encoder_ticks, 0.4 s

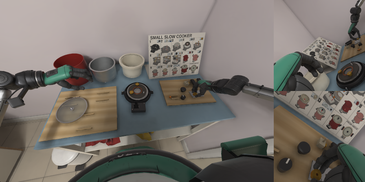R joints 92 104 -114 122 47 -40 49, 382 -437 55, 0 -1 -100, 98 -17 0, 17, tips 16 31 124, 23 63 125, 6 62 125, -11 42 56, -22 42 51. L joints 8 42 5 115 104 -70 -54, 426 175 198, 20 -55 -81, -27 77 -58, 46, tips 15 -16 125, 24 -77 125, 6 -77 125, -10 -40 66, -21 -39 60. Torso joints 314. Base. Head -9 48. Camera 102 -12 513, 61 -10 -79, -16 -99 1
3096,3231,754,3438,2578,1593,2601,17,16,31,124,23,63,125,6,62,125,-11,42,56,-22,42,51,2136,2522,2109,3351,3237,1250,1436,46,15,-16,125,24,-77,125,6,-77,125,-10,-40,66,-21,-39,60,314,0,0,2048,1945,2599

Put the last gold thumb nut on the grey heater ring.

3037,3160,823,3411,2881,1687,2123,2,16,44,120,22,57,124,6,56,123,-11,42,56,-21,42,51,2136,2522,2109,3351,3237,1250,1436,46,15,-16,125,24,-77,125,6,-76,125,-10,-40,66,-21,-39,60,314,0,0,2048,1945,2599
